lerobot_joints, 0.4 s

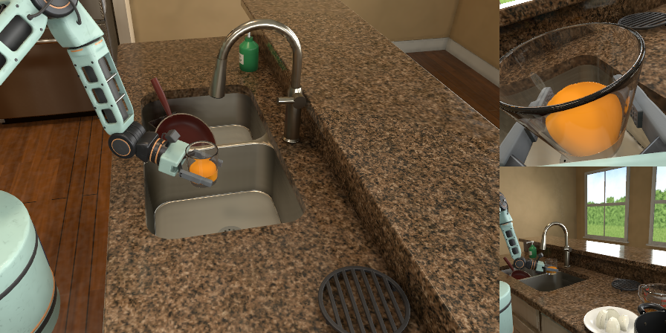R joints -7 56 -17 121 -111 60 1, 521 -276 82, 30 -92 -26, -95 -32 0, 74. Torso joints 250. Camera -175 -826 764, 67 43 -60, 54 -84 1
{"j1.pos": -6.9, "j2.pos": 55.6, "j3.pos": -17.4, "j4.pos": 120.9, "j5.pos": -111.3, "j6.pos": 59.9, "j7.pos": 0.8, "grip.pos": 92, "t1.pos": 250.4}

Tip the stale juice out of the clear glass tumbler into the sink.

{"j1.pos": -7.4, "j2.pos": 55.6, "j3.pos": -17.6, "j4.pos": 121.1, "j5.pos": -111.8, "j6.pos": 60.0, "j7.pos": -0.4, "grip.pos": 70, "t1.pos": 250.4}
